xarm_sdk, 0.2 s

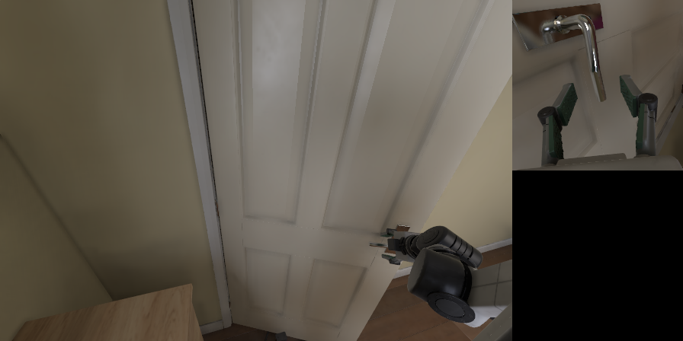R 381 -359 1045, 60 -29 -75, -67 32 -67, 58. Base. Head -14 28. Camera 69 178 1569, 86 -21 -47, -24 -97 0
arm.set_servo_cartesian([380.8, -359.4, 1045.3, -138.2, 0.1, -115.4])
arm.set_gripper_position(389)
base.move(0.0, 0.0, 0.0)
head.move(-13.9, 28.1)

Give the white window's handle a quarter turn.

arm.set_servo_cartesian([353.3, -345.4, 1079.3, -137.9, -0.1, -115.5])
